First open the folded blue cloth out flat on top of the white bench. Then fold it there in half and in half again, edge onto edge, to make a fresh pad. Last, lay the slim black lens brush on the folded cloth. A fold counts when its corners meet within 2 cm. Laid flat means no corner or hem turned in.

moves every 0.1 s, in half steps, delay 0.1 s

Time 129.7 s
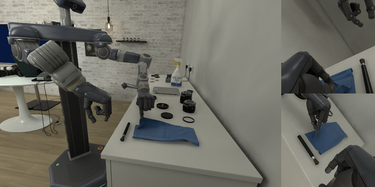C518 R461559357500600500595500530013t515527624i515567626m507544574r490540566l478539560e408536409 L499572389501584446487554583000t515458625i516447626m507456564r490459557l479460552e505520512

L512468457508490510500r500499499
L512470456508490510500r499499499l500499499
L512470457509492508500r499499499
L511472463507494507500r499499499
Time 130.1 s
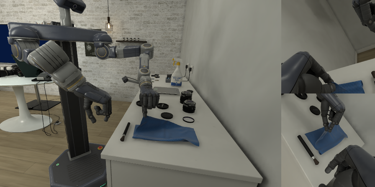C518 R461559357500600500595500530013t515527624i515567626m507544574r490540566l478539560e408537409 L502565379498587452477547586000t515458625i516447626m507455563r490458556l478459551e506502498

L507478475505496505500r500499500
L502490490
hold
hold
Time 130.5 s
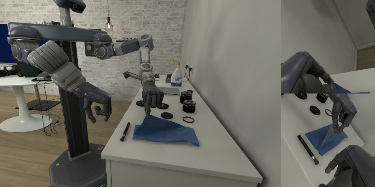C518 R461559357500600500595500530013t515527624i515567626m507544574r490540566l478539560e408537410 L504561374496589455473542587000t515458625i516447626m507455563r490457556l478458551e504492489

hold
hold
hold
hold
L491498506
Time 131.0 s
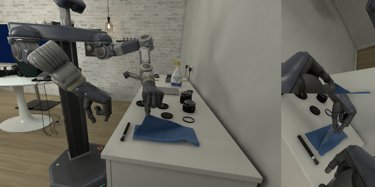C518 R461559357500600500595500530013t515527624i515567626m507544574r490540566l478539560e408537410 L504561374496589455473542587000t515458625i516447626m507455563r490457556l478458551e504492489

L486498512
L485498514
L485498514
L484498511
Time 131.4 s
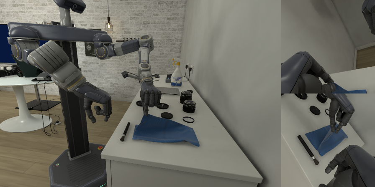C518 R461559357500600500595500530013t515527624i515567626m507544574r490540566l478539560e408537410 L502561376496589455473542587000t515458625i516447626m507455563r490457556l478458551e504492491

L484498511
hold
L495498503
hold
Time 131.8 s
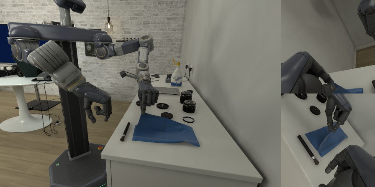C518 R461559357500600500595500530013t515527624i515567626m507544574r490540566l478539560e408537410 L500561378496589455473542587000t515458625i516447626m507455563r490457556l478458551e504492493

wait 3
L491502506e500500498
L486506512e503510507
L485514517494504497500e509542526
L486518522487510493500
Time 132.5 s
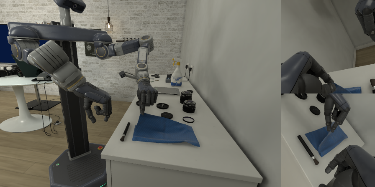C518 R461559357500600500595500530013t515527624i515567626m507544574r490540566l478539560e408536410 L499562379496589455473542587000t515458625i516447626m507455563r490457556l478458551e505493494

L489522526485514491500
L489524528485514491500
L487524526487512492500
L487526524488510490500
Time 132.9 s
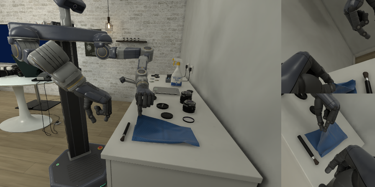C518 R461559357500600500595500530013t515527624i515567626m507544574r490540566l478539560e408536410 L496567384496584447484552584000t515459625i516447626m507455563r490457556l478458551e506512506

L487528524490508490500
L490528522489506492500
L492528521489506494500
L494528519491506494500
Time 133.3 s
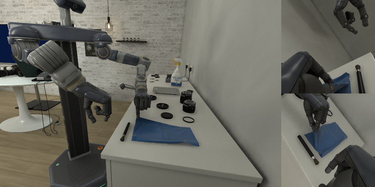C518 R461559357500600500595500530013t515527624i515567626m507544574r490540566l478539560e408536409 L494573389499580440493560580000t515459625i517448626m507455563r490457556l478458551e501530516

L493526515495504495500
L493526513497502495500
L494526511496502497500
L496522511496502497500
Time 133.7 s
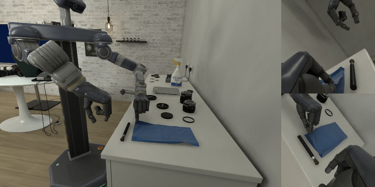C518 R461559357500600500595500530013t515527624i515567626m507544574r490540566l478539560e408536409 L493579392500576436498564576000t515459625i517448626m507455563r490457556l478458551e494543521

L497512507
hold
hold
hold
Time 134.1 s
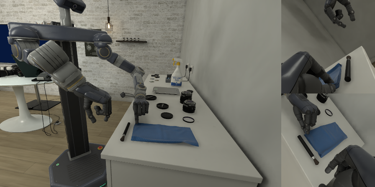C518 R461559357500600500595500530013t515527624i515567626m507544574r490540566l478539560e408536409 L493582394500575434499566575000t515459625i517449626m507455563r490457556l478458551e491547523

hold
Lt502484493i503516493m500501502r500501502l500501501
Lt500498497i500501498m500501506r500501504l501502505
Lt500507499i498489501m499501510r500503507l501501506
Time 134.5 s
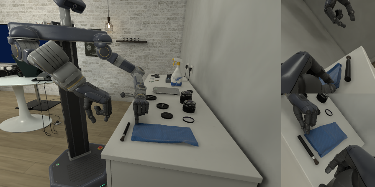C518 R461559357500600500595500530013t515527624i515567626m507544574r490540566l478539560e408536409 L493582394500575434499566575000t515459625i517449626m507456564r490458557l478459551e491547523

Lt500509500i499489500m499500509r500502508l501502507
Lt500509501i499490500r500501505
Lt500509501i500497499m500500502r500500502
Lt500510502i500499500r500500501l500500501
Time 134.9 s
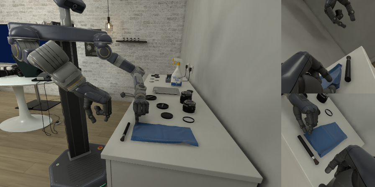C518 R461559357500600500595500530013t515527624i515567626m507544574r490540566l478539560e408536409 L493582394500575434499566575001t515463623i516438625m506456574r490460565l479461559e491547523

Lt500510502i500501500r500500501
Lt500510502
Lt500511502
hold
Lt500511503
R496498499 L497502504t500512503
R493498495500498500500 L499500516
R488498488 L501496527502498500500
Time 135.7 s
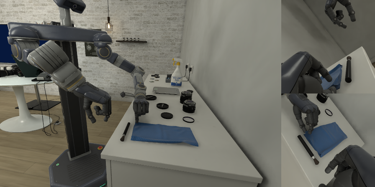C518 R461559357500600500595500530013t515527624i515567626m507544574r490540566l478539560e408536409 L493582394500575434499566575003t515466624i516439625m506456574r490460566l478461559e491547523

R483496483500496500500 L501480525506492499500t499512502
R478496478500496500500 L499464516512484500500
R475496473500496500500 L499450504518478501500t499501500
R473494472500494500500 L500446492520472504500t500493499e563364449
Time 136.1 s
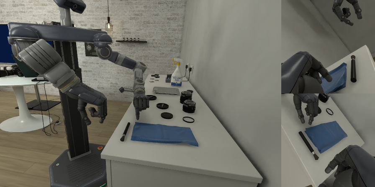C518 R458559353500600500595500533013t515527624i515567626m507544574r490540566l478539560e406535406 L494576399505579440492561579014t515477626i516439625m506456574r490460566l478461559e495538527

R478496478 L509462483517468505500t500491499
R485498485500498500500 L521482475515466507500
R488498488498498500500 L529492473513466508500
R488496488498498500500 L532494471511466508500
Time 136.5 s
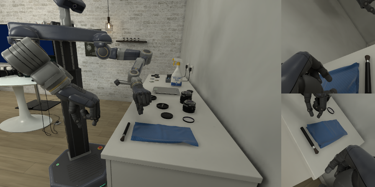C518 R454558348500600500594500535013t515527624i515567626m507544574r490540566l478539560e404533401 L498570395514587453470549582006t515469625i516439625m506456574r490460566l478461559e505515514

R488496490500498500500 L532496469511466508500
R488498490e494494491 L533498467513466508500e502466423
R486498487500498500500e496488487 L533498467513466508500e496468424
R486498487500496500500e496486487 L532496469513466508500e493476428
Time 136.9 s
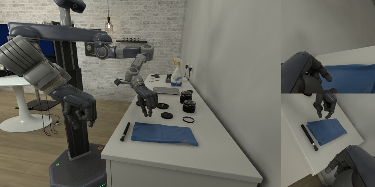C518 R452558345500600500593500537013t515527624i515567626m507544574r490540566l478539560e403532399 L506570388518592465446539574006t515468625i516439625m506456574r490460566l478461559e506507498

R488496490 L532496469513466508500e489486429
R488496490500498500500 L534498470511466508500e486492432
R486498489500498500500 L534498470511466508500e482498432
R486498489500498500500 L532498469513468508500e478498431
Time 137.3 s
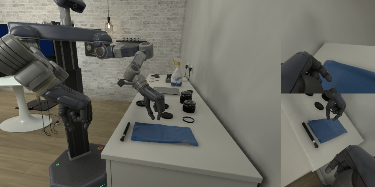C518 R449557342500600500592500539013t515527624i515567626m507544574r490540566l478539560e402530396 L514570382519596479425528560006t515468625i516439625m506456574r490460566l478461559e504503483

R488496490500498500500 L532498471513468508500
R488498490500498500500 L529500473511466508500
R488498490500498498500 L517504483508466512500
R486496487500496498500 L508508491506466513500
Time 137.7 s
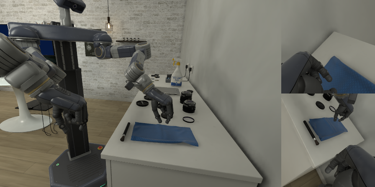C518 R447557339500600500592500540013t515527624i515567626m507544574r490540566l478539560e401528394 L521570376515599492410517541006t515468625i516439625m506456574r490460566l478461559e499503469

R486496487 L505510497504466513500
R486496487500498500500 L502512500504468513500
R486498489500498500500 L500512502504470513500
R489498492 L500508500502476511500
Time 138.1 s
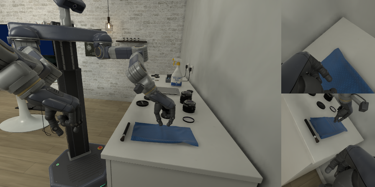C518 R444557336500600500591500542013t515527624i515567626m507544574r490540566l478539560e398526390 L522573375505600499402505517006t515468625i516439625m506456574r490460566l478461559e494507460

R493498495 L500504500501486506500
hold
hold
hold
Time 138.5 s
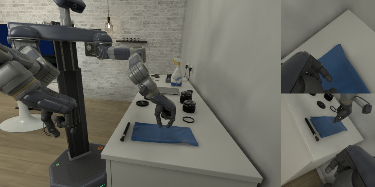C518 R443557334500600500591500542013t515527624i515567626m507544574r490540566l478539560e397526389 L522574375501600500400501508006t515468625i516439625m506456574r490460566l478461559e491509456

hold
hold
R499500504 L499498504e497496493
hold
R499498504
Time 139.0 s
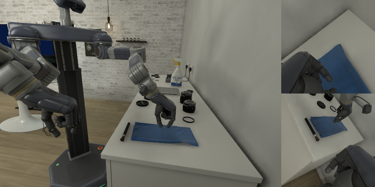C518 R444557335500600500591500543013t515527624i515567626m507544574r490540566l478539560e397526389 L522574375501600500400501508006t515468625i516439625m506456574r490460566l478461559e491508456

hold
hold
R483498505503490494500 L500508502t500504499i499495500
R468498506506482489500 L500518502t500512499i499487500
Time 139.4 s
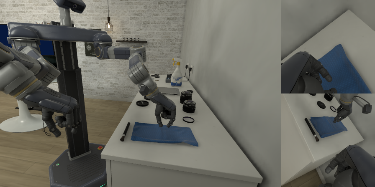C518 R443557335501600501590499544013t515527624i515567626m507544574r490540566l478539560e397526389 L522575375501600500400501508006t515468625i516439625m506456574r490460566l478461559e491508456

R464500506506480489500 L498522502500502500500t500512500
R466500508506480489500 L498520502
R470500509508484489500 L499518504
R477498506506488491500 L499516504
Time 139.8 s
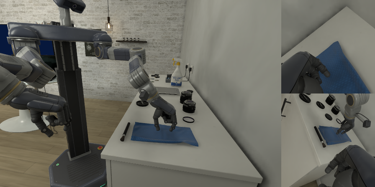C518 R437557336509599506582489556013t515527624i515567626m507544574r490540566l478539560e394526386 L523580375501600500400501509024t515480624i515426625m506456574r490460566l478461559e491511456

R479498504503488493500 L500514502
R481498505505490495500 L498514502
R487498506503494496500
hold
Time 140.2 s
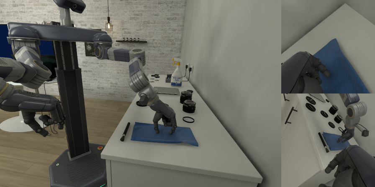C518 R433557337514598511576482562013t515527624i515567626m507544574r490540566l478539560e391526384 L523583375501600500400501509024t515480624i515426625m506456574r490460566l478461559e491513456

hold
R500500502 L500500502
hold
Lt500495500i500504500
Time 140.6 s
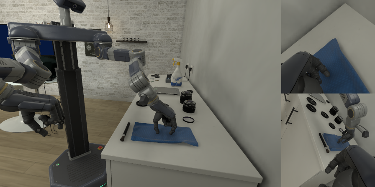C518 R433557337514598511576482563013t515527624i515567626m507544574r490540566l478539560e391527384 L523583375501600500400501509025t515481625i515426625m506456574r490460566l478461559e491513456

Lt500494500
Lt500494500i500504500
Lt501495500i500504500
Lt501495500i500504500
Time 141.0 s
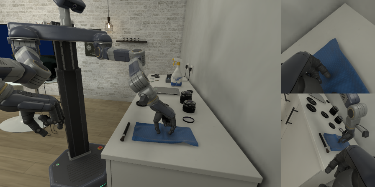C518 R432557337514598511576482563013t515527624i515567626m507544574r490540566l478539560e391527384 L523583375501600500400501509018t515476625i515429625m506456574r490460566l478461559e491513456

Lt500495500i500504500
Lt500495500i500505500
Lt500495500i500505500
Lt500495500i500505500
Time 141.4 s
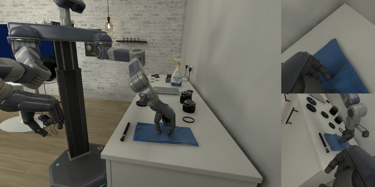C518 R432557337514598511576482563013t515527624i515567626m507544574r490540566l478539560e391527384 L523583375501600500400501509010t515471625i515434625m506456574r490460566l478461559e491513456

Lt500495500i500505500
Lt500495500i500505500
Lt500494500i500505500
Lt500494500i501506500
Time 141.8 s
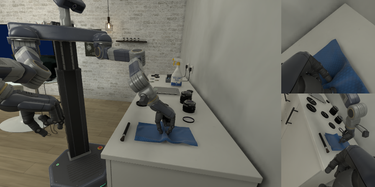C518 R432557337514598511576482563013t515527624i515567626m507544574r490540566l478539560e391527384 L523583375501600500400501509002t515465625i515440626m506456574r490460566l478461559e491513456

Lt500494500i501506500
Lt500494500i501506500
Lt500492499i501507499
Li501508498
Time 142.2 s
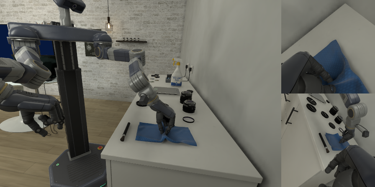C518 R432557337514598511576482563013t515527624i515567626m507544574r490540566l478539560e391527384 L523583375501600500400501509000t515461626i516444627m506456574r490460566l478461559e491513456

Lt501494498i501506498
Lt501487495i502514495m500500499r500500499l500500499
Lt502479492i503521492m500500497r500500497l501500497
Lt503474489i505526489
Lm500500497r500500497
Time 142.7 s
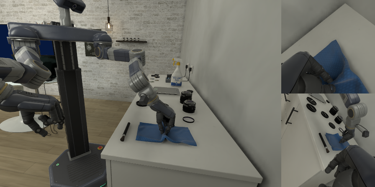C518 R432557337514598511576482563013t515527624i515567626m507544574r490540566l478539560e391527384 L523583375501600500400501509000t515460625i517445627m506456573r490460565l478461558e491513456

Lm500500497r500500497l501499498
Lm500500497l501499498
Lm500500497r500500497l500500498
Lm500500497r500500497l500500498
